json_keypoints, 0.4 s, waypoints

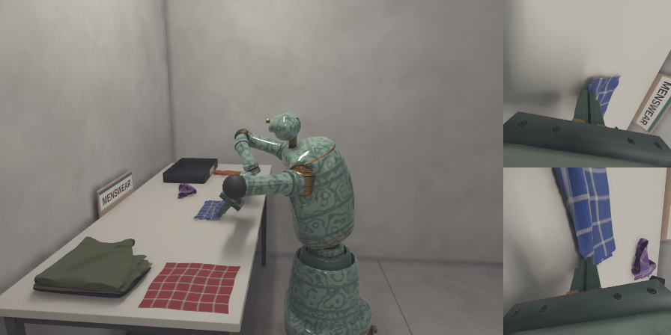R 505 -63 805, 63 -2 -78, 78 -2 63, 2. L 507 135 802, 62 -3 -78, 78 -4 62, 2. Base. Camera 252 1713 1436, 7 -97 -25, -100 -7 0
{"right": {"points": [429.2, -61.5, 897.9, 496.1, -63.2, 797.7, 513.2, -63.5, 811.5]}, "left": {"points": [432.7, 138.7, 896.0, 516.0, 135.0, 809.0, 498.9, 135.8, 795.3]}, "base": [0.0, 0.0, 0.000]}

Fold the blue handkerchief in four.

{"right": {"points": [422.8, -61.3, 894.6, 491.3, -63.4, 795.5, 507.6, -63.7, 809.0]}, "left": {"points": [427.7, 139.0, 893.2, 511.7, 135.3, 806.9, 495.1, 136.2, 793.3]}, "base": [0.0, -0.1, 0.000]}
